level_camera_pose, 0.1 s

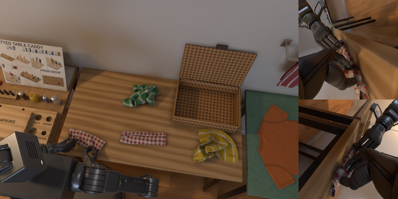R -311 1395 376, 30 50 81, -94 -1 35, 25, tips 13 20 104, 17 58 105, 3 57 105, -11 58 102, -24 59 93. L -448 1393 435, 33 50 80, -92 1 38, 25, tips 13 -21 104, 17 -58 105, 3 -59 106, -11 -56 102, -23 -60 92. Base. Camera 1420, 1 89 45, 100 -1 0
R422849344530550581406499535025t500500500i500500500m500500500r500500500l500500500 L388848359533550580408501538025t500500500i500500500m500500500r500500500l500500500 B500500500

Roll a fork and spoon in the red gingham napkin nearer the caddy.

R422849343530550581406499535027t500499500i500501500m500503500r501502500l500501500 L388848358533550580408501538028t500502500i500498500m500500499r501497500l501500500
